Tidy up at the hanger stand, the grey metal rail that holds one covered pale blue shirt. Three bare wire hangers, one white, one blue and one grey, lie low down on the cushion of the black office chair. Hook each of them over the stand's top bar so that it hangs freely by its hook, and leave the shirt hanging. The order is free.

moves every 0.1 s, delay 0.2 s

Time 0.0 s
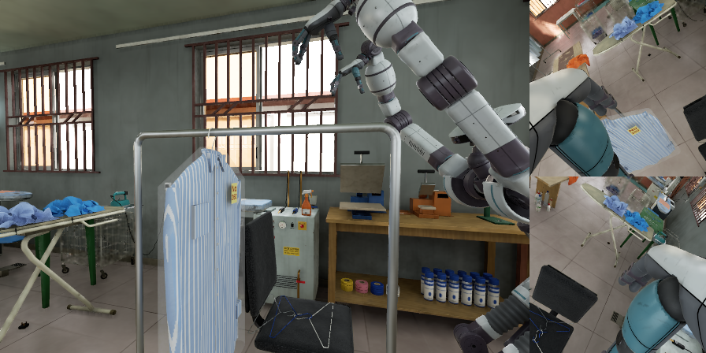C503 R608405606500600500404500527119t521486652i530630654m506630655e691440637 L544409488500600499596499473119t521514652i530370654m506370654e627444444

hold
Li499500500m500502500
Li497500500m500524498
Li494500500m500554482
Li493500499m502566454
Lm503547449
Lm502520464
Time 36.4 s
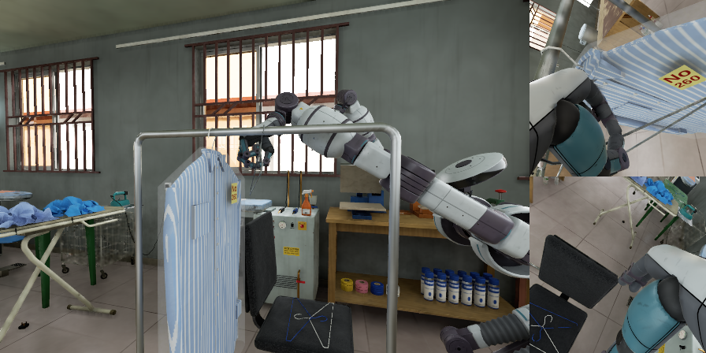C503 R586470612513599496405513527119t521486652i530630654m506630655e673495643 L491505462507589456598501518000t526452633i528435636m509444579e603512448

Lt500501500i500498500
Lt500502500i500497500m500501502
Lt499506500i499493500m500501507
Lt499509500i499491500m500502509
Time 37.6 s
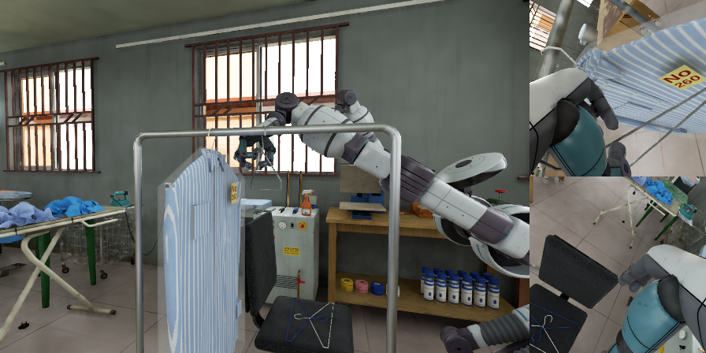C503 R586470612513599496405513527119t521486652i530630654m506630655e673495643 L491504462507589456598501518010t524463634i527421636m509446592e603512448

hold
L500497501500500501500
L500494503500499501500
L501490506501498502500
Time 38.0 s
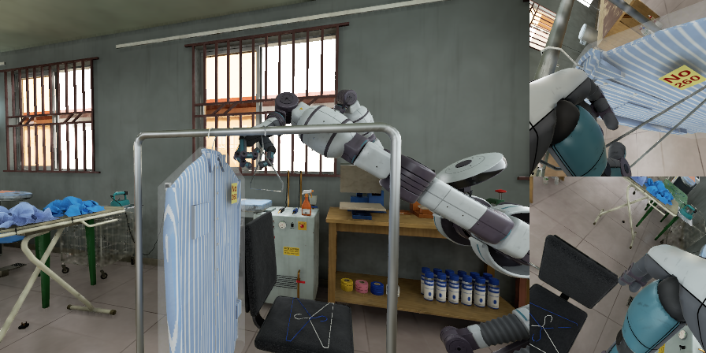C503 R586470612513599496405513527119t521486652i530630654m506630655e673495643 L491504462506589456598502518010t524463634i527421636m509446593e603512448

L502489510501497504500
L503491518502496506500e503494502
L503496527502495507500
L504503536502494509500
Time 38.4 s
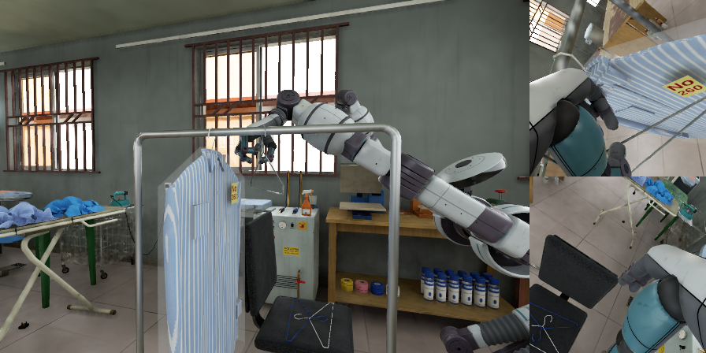C503 R586470612513599496405513527119t521486652i530630654m506630655e673495643 L492500465504590457598506521010t524463634i527421636m509446593e603510450

L505510544503493510500
L507515547503493510500
L511518547502492510500e494508506
L519520545500491510500
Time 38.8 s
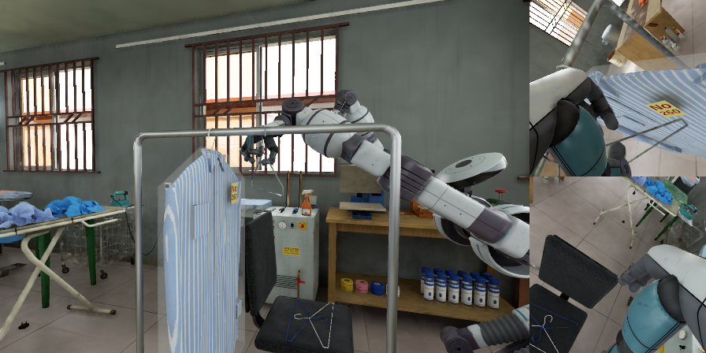C503 R586470612513599496405513527119t521486652i530630654m506630655e673495643 L494502482495592461593518531010t524463634i527421636m509446593e602511451

L527524543498491509500
L532531540498492506500
L533537537499493504500e497506502
L531543534501496501500e502495499
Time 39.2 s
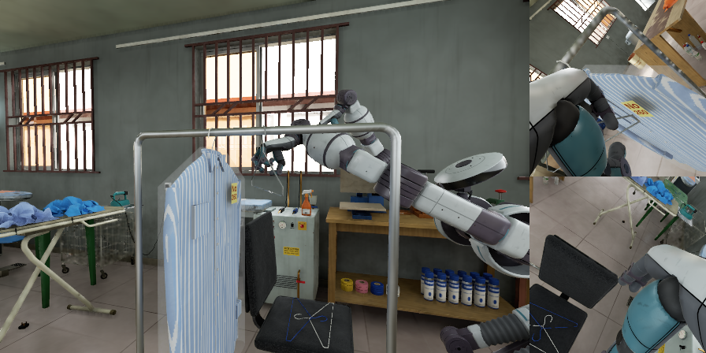C503 R586469612513599496405513527119t521486652i530630654m506630655e673495643 L503512501486590459585533542010t524463634i527421636m509446593e600516452

L528545533502499498500e503492501
L525548533504501497500e500499502
L523550533505502496500e496509503
L522551533506502496500e493516505
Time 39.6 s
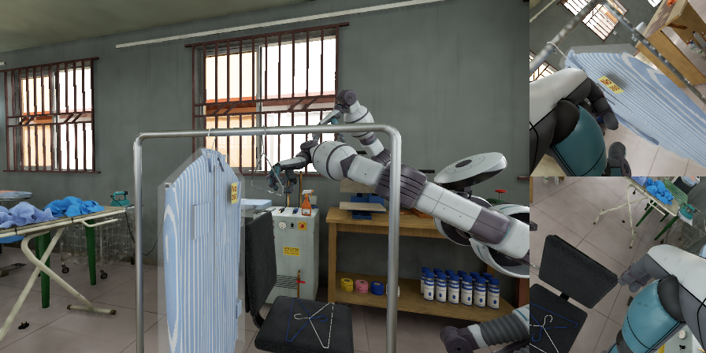C503 R586469612513599496405513527119t521486652i530630654m506630655e673495643 L516531516485590459582534546010t524463634i527421636m509446593e600517451

L521552533506503496500e491520507
L522550533506503496500e491521508
L523549533506503496500e494513509
L523550534505503497500e495510513
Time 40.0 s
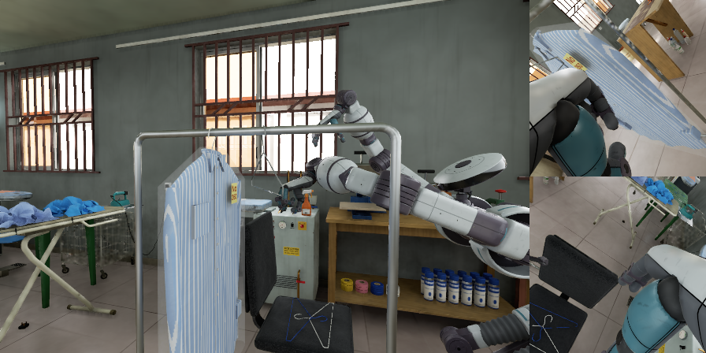C503 R586470612513599496405513527119t521486652i530630654m506630655e673495643 L526554531487593467585528545010t524463634i527421636m509446593e597522453

L522550533505503497500e497505513
L521552533506502496500e496509514
L521550533506502497500e493519516
L522551533505503497500e495515517
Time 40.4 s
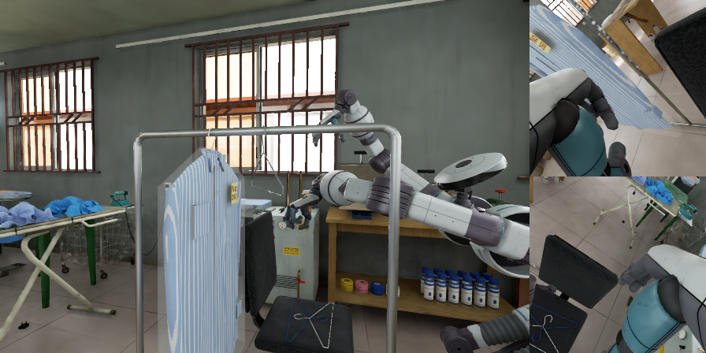C503 R586470612513599496405513527119t521486652i530630654m506630655e673495643 L536575546490596475588521543010t524463634i527421636m509446593e595527458

L522550533506503497500e496511519
L522550533506503497500e495518520
L523550533506503497500e494525520
L522551533505503497500e494530520
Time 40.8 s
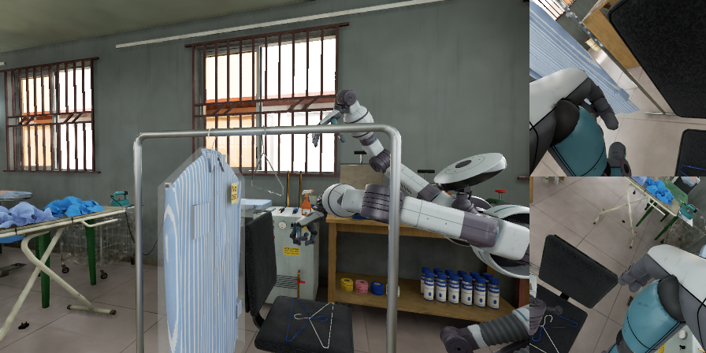C503 R586470612513599496405513527119t521486652i530630654m506630655e673495643 L546598561493598483590514541010t524463634i527421636m509446593e593533466

L521551533505503498500e495531521
L522551533506503498500e497530521
L522550533506503498500e498531521
L521549532505503498500e499533522
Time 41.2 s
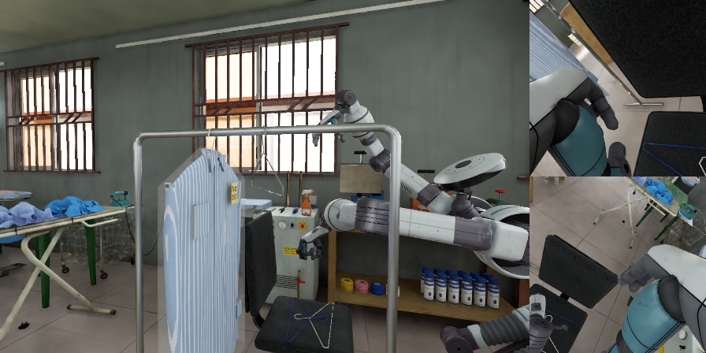C503 R586470612513599496405513527119t521486652i530630654m506630655e673495643 L557623577497600491593506537010t524463634i527421636m509446593e590548478

L519551531505503498500e500537521
L513548528505502498500e502538519
L508547524503501498500e503536519
L500543519502501499500e504530518
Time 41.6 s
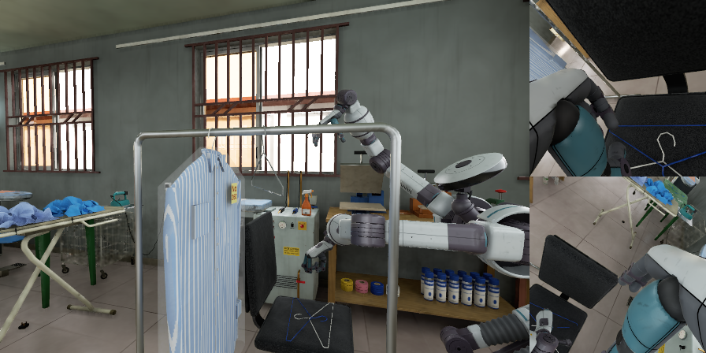C503 R586470612513599496405513527119t521486652i530630654m506630655e673495643 L565642590499600497594502534010t524463634i527421636m509446593e590560486

L495542516e505526516
L492540514e506524516
L491541513e507524516
L490540513501500501500e508524517
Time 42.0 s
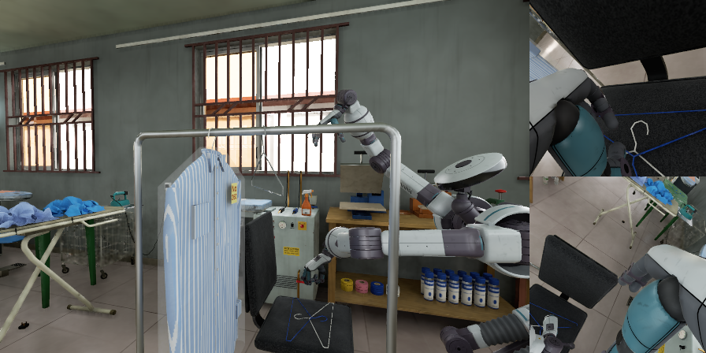C503 R586469612513599496405513527119t521486652i530630654m506630655e673495643 L565661598501600499595499533010t524463634i527421636m509446593e592573495

L490539512e509524517
L491535511e509522516
L492530509e508518514
L493521506
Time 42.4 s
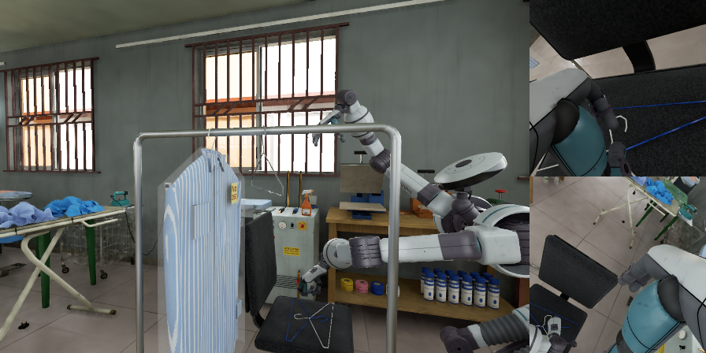C503 R586470612513599496405513527119t521486652i530630654m506630655e673495643 L561679604501600500594499533010t524463634i527421636m509446593e596584503

L495513504
L498506501
hold
hold
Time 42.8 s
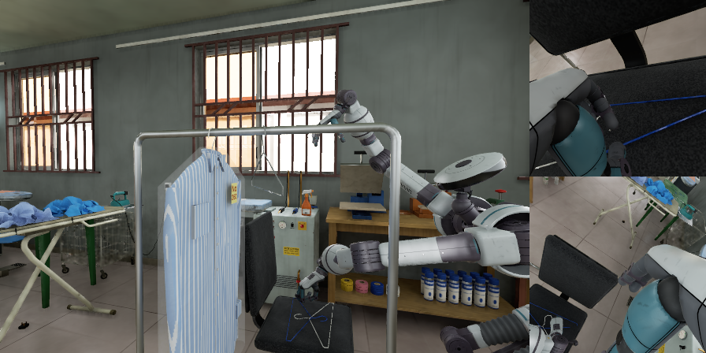C503 R586470612513599496405513527119t521486652i530630654m506630655e673495643 L559687607501600500595499533010t524463634i527421636m509446593e599590508

hold
L498503500
L496506501
L495511502
L494514502e505515503
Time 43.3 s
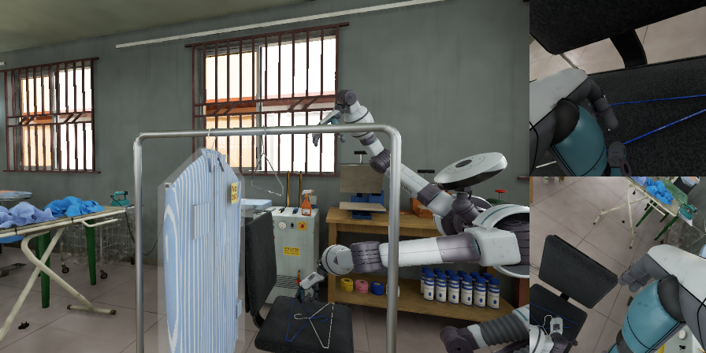C503 R586470612513599496405513527119t521486652i530630654m506630655e673495643 L559688606501600500595499533010t524463634i527421636m509446593e599592508

L494517502e507522501
L496517501e507525500
L498514501e506521499
L499510500e505516499
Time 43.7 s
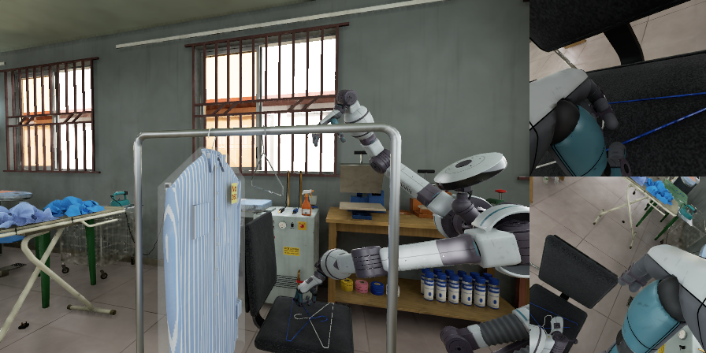C503 R586470612513599496405513527119t521486652i530630654m506630655e673495643 L556694607501600500594499533010t524463634i527421636m509446593e601597509

L500507500e504512498
L500504500e503509498
Le502506499
Li499500500
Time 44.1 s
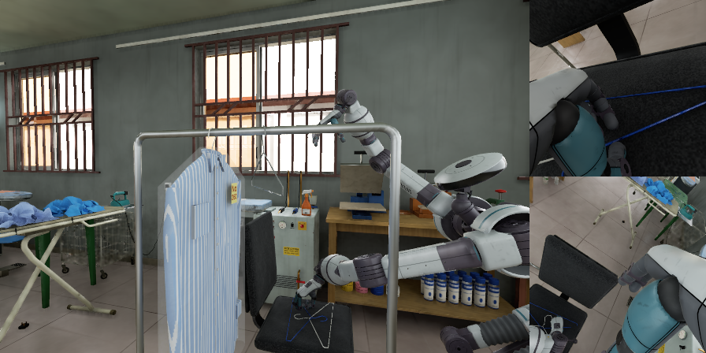C503 R586470612513599496405513527119t521486652i530630654m506630655e673495643 L556698607501600500595499533010t524463634i527421636m509446593e604606509

hold
hold
Lt500496500i500503500
Lt500495500i500505500
hold
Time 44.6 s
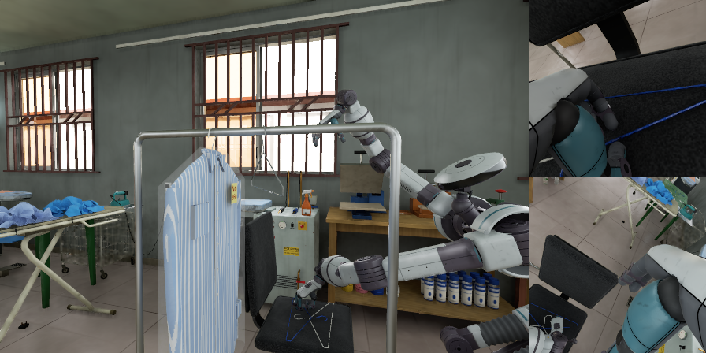C503 R586470612513599496405513527119t521486652i530630654m506630655e673495643 L556699607501600500594499533010t524463634i526421635m509446593e604606509

Lt500497500i500505500
Lt500497499i500505500
Li500505500
Lt500497500i500505500
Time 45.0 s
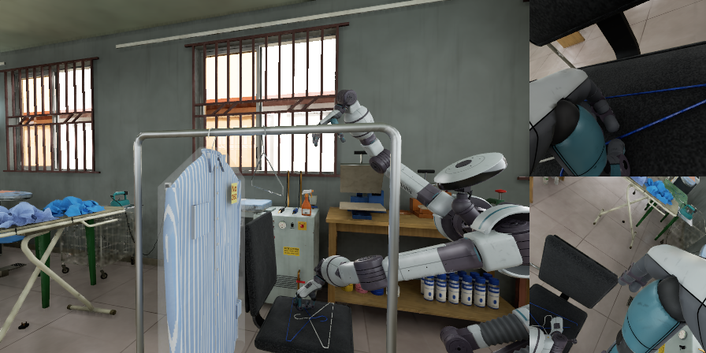C503 R586470612513599496405513527119t521486652i530630654m506630655e673495643 L556699607501600500594499533002t524458634i527426635m509446593e604606509

Lt500497500i500505500
Lt500496500i500504500
Lt500496500i500503500
Lt500496500
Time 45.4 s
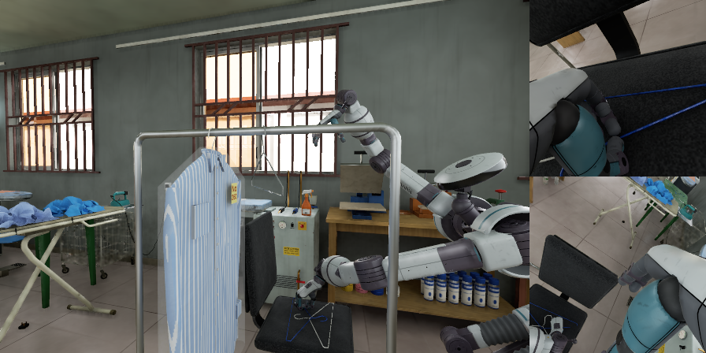C503 R586470612513599496405513527119t521486652i530630654m506630655e673495643 L556699607501600500594499533000t524454633i528433635m509446593e604606509

Lt500499499i500502499
Lt501499498i501503498m500500497
Lm500501496
Lt501497499i501504498m500500496
Lm500500496
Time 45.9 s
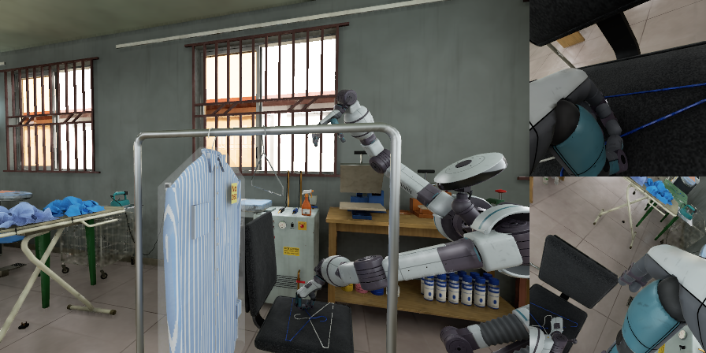C503 R586470612513599496405513527119t521486652i530630654m506630655e673495643 L556699607501600500594499533000t524453633i528435635m509446591e604606509

L500499500499500500500m500500497e502504500
L500496500498500500500m500500497e503506501
L500494500497501500500m500500497e502504503
L501490500495501501500m500499497e503503505
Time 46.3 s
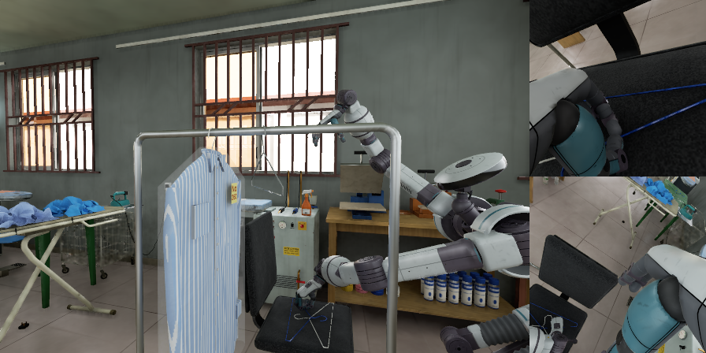C503 R586470612513599496405513527119t521486652i530630654m506630655e673495643 L556698607501600499594500533000t524452633i528435635m509446586e604607509

L502487500492502503500m500499497e505504507
L504484501490503505500e506504509
L504483500489504506500m500500498e506504510
L504482500488505508500e505503509
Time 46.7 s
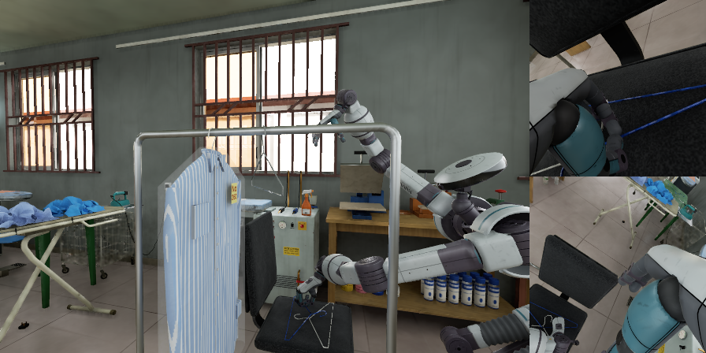C503 R586470612513599496405513527119t521486652i530630654m506630655e673495643 L556693607498599490595505530000t524452633i528435635m509445583e606609510

L502481500488506509500e504502507
L500480501489508510500e503502504
L498479502490509511500e502502500
L496479502492510511500e500502498
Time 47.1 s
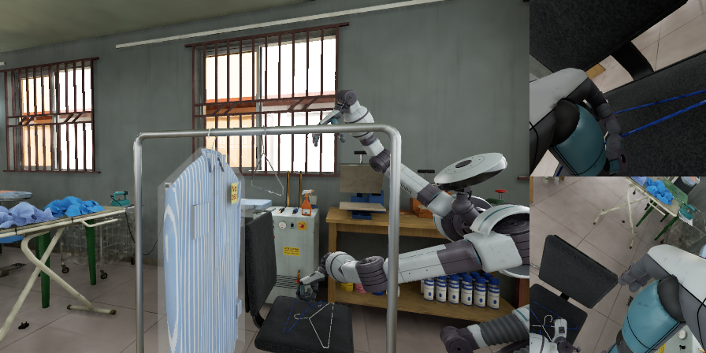C503 R586470612513599496405513527119t521486652i530630654m506630655e673495643 L557685606484595475596521520000t524452633i528435636m509445581e608610514

L495479501493510511500e498502494
L493479501493510512500t500498499e497502491
L493479502494511512500e496503489
L492478502496511512500e494498487
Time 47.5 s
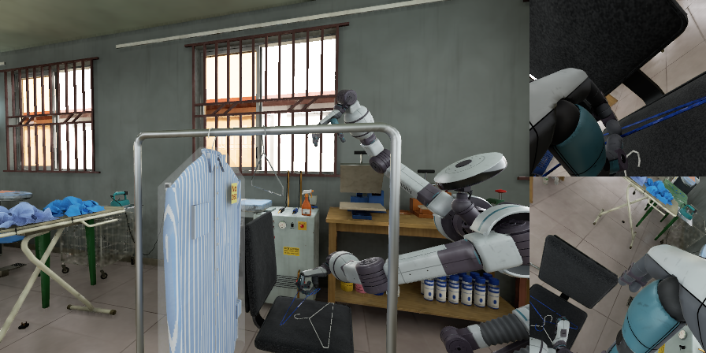C503 R586470612513599496405513527119t521486652i530630654m506630655e673495643 L554675607465588468592538503000t524452633i528435636m509445581e608611513

L491477501497512512500
L490477501497512512500
L490476501498512511500
L490477501499512510500
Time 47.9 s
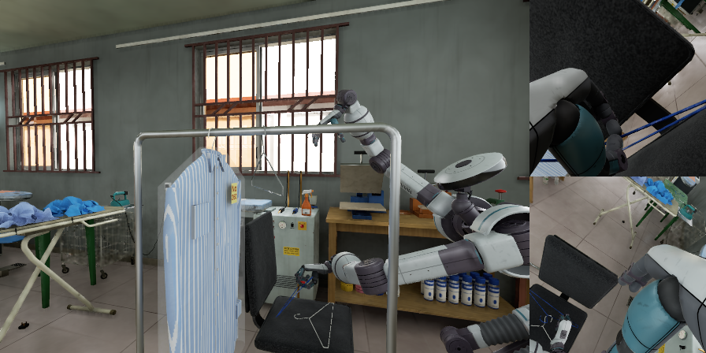C503 R586469612513599496405513527119t521486652i530630654m506630655e673495643 L550664608444578470583554485000t524452633i528435635m509445581e605609507

L491479501500511509500e489483484
L493483501500508507500
L495488501500506504500
L497494500500504502500
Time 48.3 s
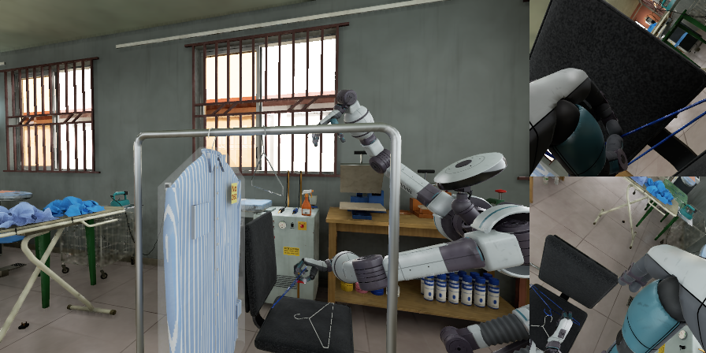C503 R586470612513599496405513527119t521486652i530630654m506630655e673495643 L545654609429568480570565471000t524452633i528435635m509445581e600603500

hold
L500500500
hold
hold
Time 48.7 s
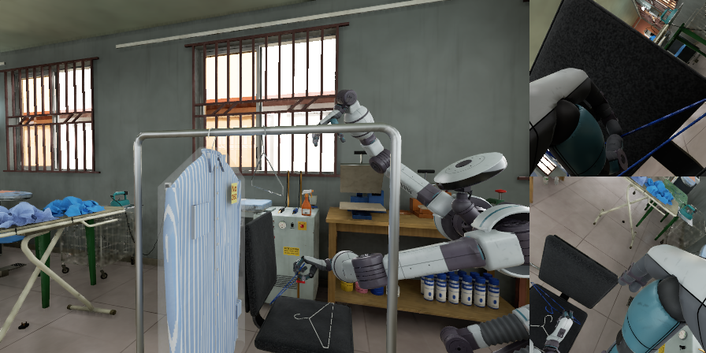C503 R586470612513599496405513527119t521486652i530630654m506630655e673495643 L544651609427566484567567468000t524452633i528435635m509445581e598600497

L503496499t501495498i501506496m500500501
L506492498500500501500t502491496i502510494
L509487496501499502500t502489495i502512493m500500499
L512485493502498504500m500499498e497494496
L514483490503498507500t501489494e497494495
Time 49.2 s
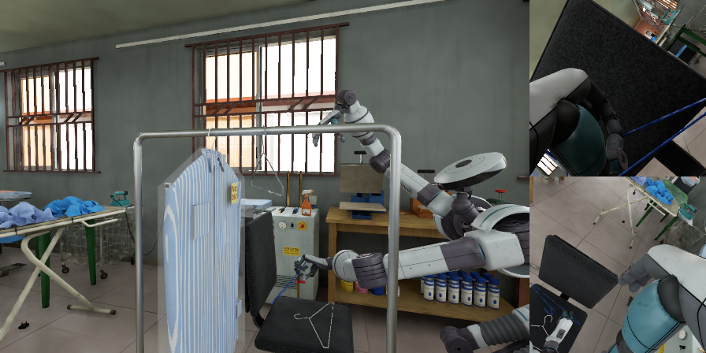C503 R586470612513599496405513527119t521486652i530630654m506630655e673495643 L545649608426565484566568468000t525452633i530435635m509445582e598600497

L516484487504497510500i501512492m500499498e498499495
L515488485506496512500
L514491484507495514500e504515496
L512488481506494513500e506523491
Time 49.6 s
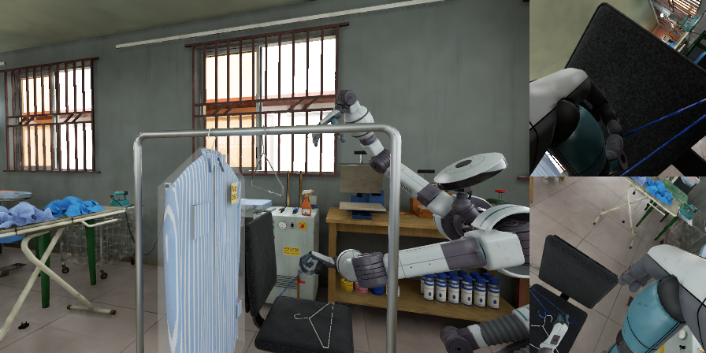C503 R586470612513599496405513527119t521486652i530630654m506630655e673495643 L552642603419557485559577475000t524452633i528436636m509444579e597598494

L511483478505494510500e507528484
L507476473503494505500e507529476
L505468470502494501500e507528472
L502461466500493497500e509530470
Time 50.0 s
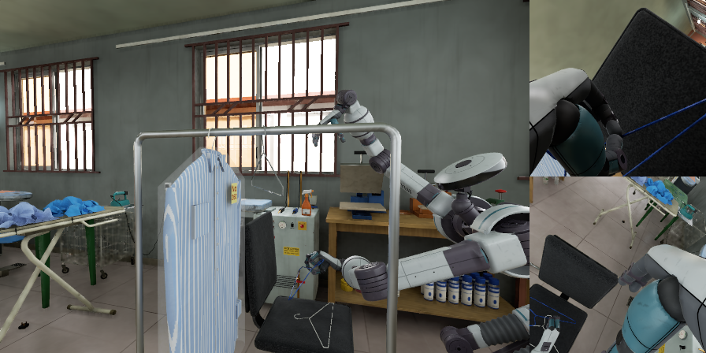C503 R586470612513599496405513527119t521486652i530630654m506630655e673495643 L556635595413546483548587486000t524452633i528436636m509444579e598607489

L501456463499493494500e513533473
L500453461499493492500e517534479
L499453461499493492500e519535489
L499454461499492492500e521534499
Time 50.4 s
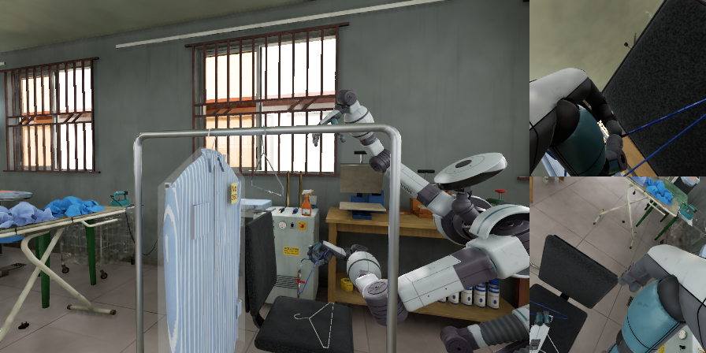C503 R586470612513599496405513527119t521486652i530630654m506630655e673495643 L558615577420554475557582492000t524452633i528436636m509444579e604623475

L499454461499492492500e515523505
L499453461499492492500e509512509
L499454461498492492500e501501510
L499453462498493492500e502500518
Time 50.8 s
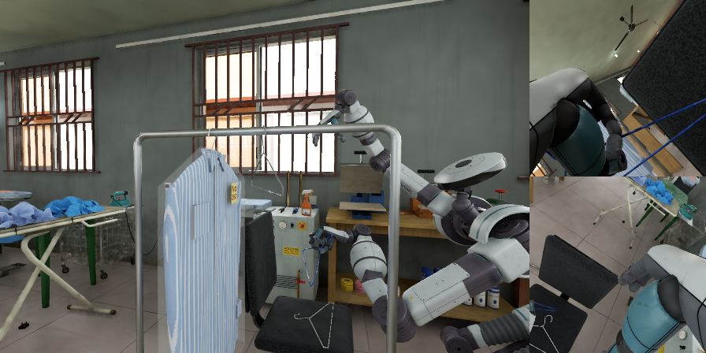C503 R586470612513599496405513527119t521486652i530630654m506630655e673495643 L558598562429563468567574497000t524452633i528436636m509444579e610632475

L499453461499493491500e509507532
L500453461499492491500e514509545
L500454461498492491500e513502551
L499454461498492492500e509492551
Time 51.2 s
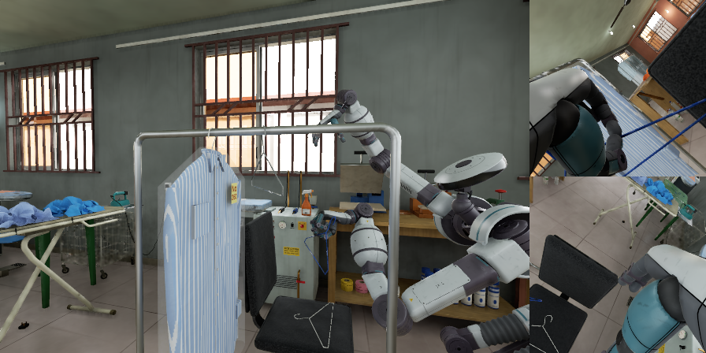C503 R586470612513599496405513527119t521486652i530630654m506630655e673495643 L558578544443572461577564504000t524452633i528436636m509444579e612634483

L499454461498492492500e505483550
L499454461498492492500e500473547
L499454462498493491500e496466541
L497456463498494492500e491461532
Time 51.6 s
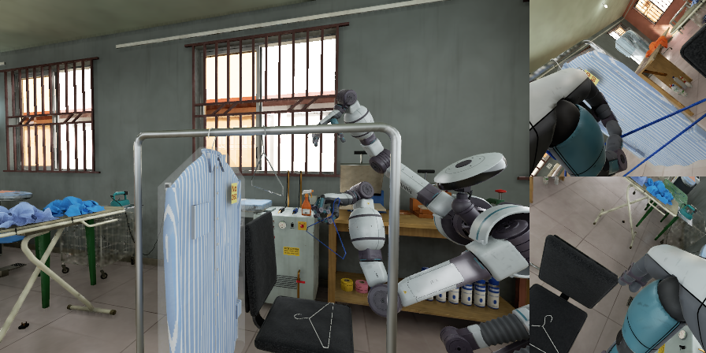C503 R586470612513599496405513527119t521486652i530630654m506630655e673495643 L558559527458578455584553512000t524452633i528436636m509444579e617632505

L493458464497495493500e488460522
L488462467497496493500e484461509
L483466470497498494500t503489495e482462499
L478470472497500495500e481467490
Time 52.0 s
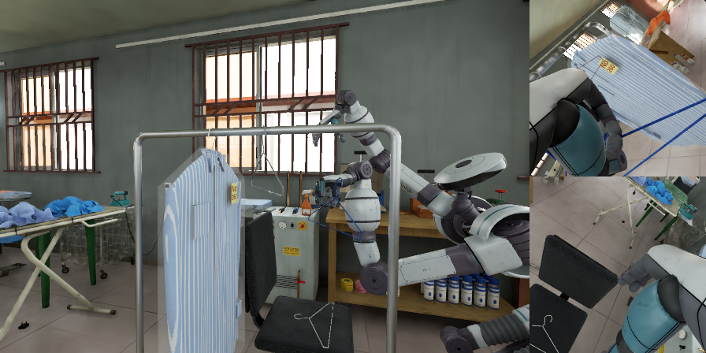C503 R586470612513599496405513527119t521486652i530630654m506630655e673495643 L556541511471582450589542518000t524452633i528436636m509444579e613616519

L476472474497501496500e480469484
L475473475497501496500e481470481
L474473475497502496500e482470479
L474473475497502496500e483469477
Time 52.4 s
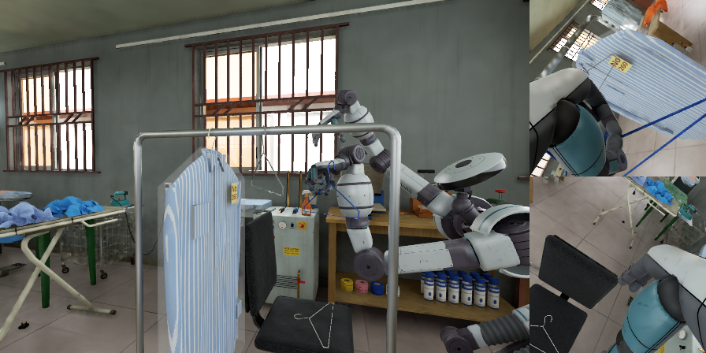C503 R586470612513599496405513527119t521486652i530630654m506630655e673495643 L546526498480582447593534517000t524452633i528436636m509444579e603596514

L475473475497502496500e484469475
L475473474497502496500e485469474
L475474475498502497500e488469478
L477477478498502497500
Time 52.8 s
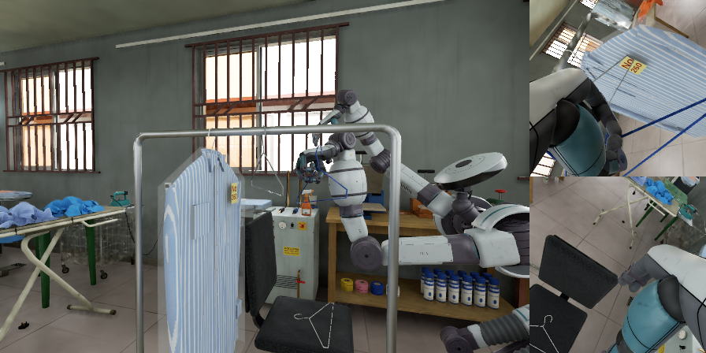C503 R586470612512599496405513527119t521486652i530630654m506630655e673495643 L536516488484581444595528514000t524452633i528436636m509444579e597586506

L481480482498502498500
L486485487498501499500
L491491492499501499500
L495496497
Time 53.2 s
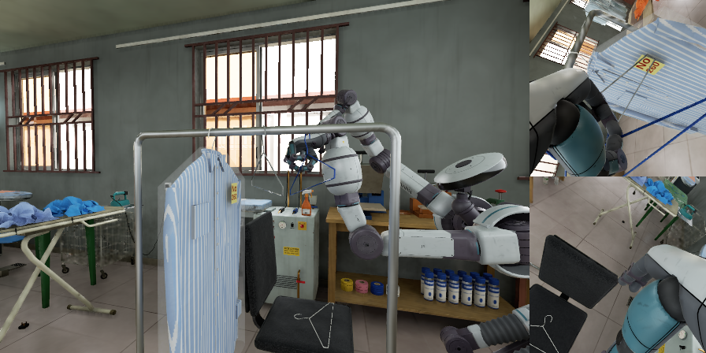C503 R586470612512599496405513527119t521486652i530630654m506630655e673495643 L527506479487580442596524511000t524452633i528436636m509444579e593573499

hold
L500500500
hold
hold
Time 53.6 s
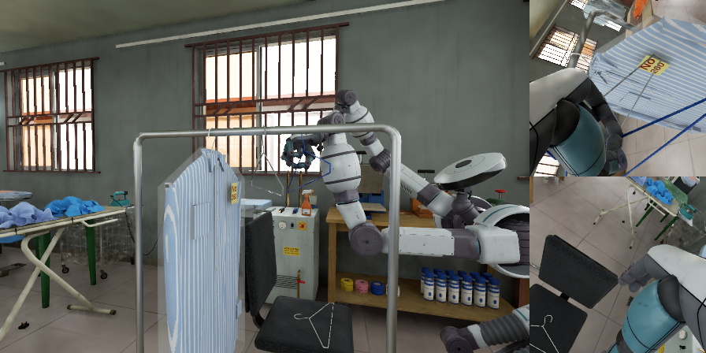C503 R586470612513599496405513527119t521486652i530630654m506630655e673495643 L525505478487580441597523511000t524452633i528436636m509444579e593569498

L500498498
L499497496500501501500
L498494493
L497492491501502501500
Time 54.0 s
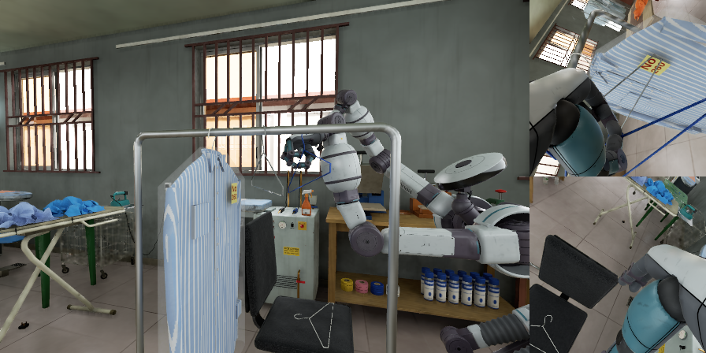C503 R586470612513599496405513527119t521486652i530630654m506630655e673495643 L525504477487580441597523510000t524452633i528436636m509444579e593570497

L496489488
L495489486501502501500
L495489485501502501500
L496490486500502501500
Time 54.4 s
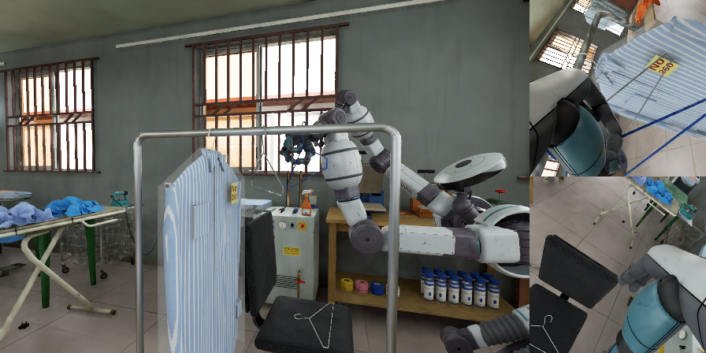C503 R586470612513599496405513527119t521486652i530630654m506630655e673495643 L524500473485580443597524508000t524452633i528436636m509444579e592567495

L496492487500502501500
L496495487
L496497487
L497499489
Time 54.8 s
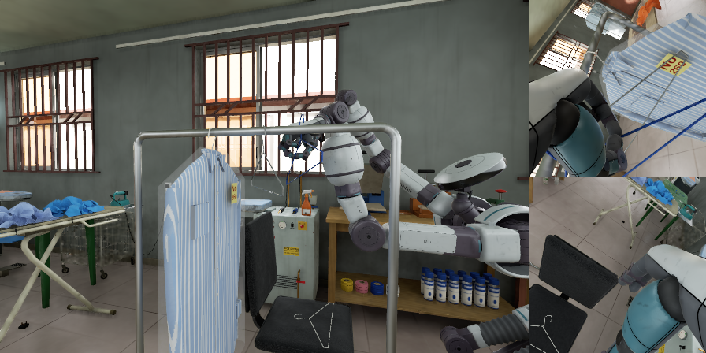C503 R586470612513599496405513527119t521486652i530630654m506630655e673495643 L522497467482581444596526506000t524452633i528436636m509444579e591563492

L498500490
L498501491
L498502492
L498503493
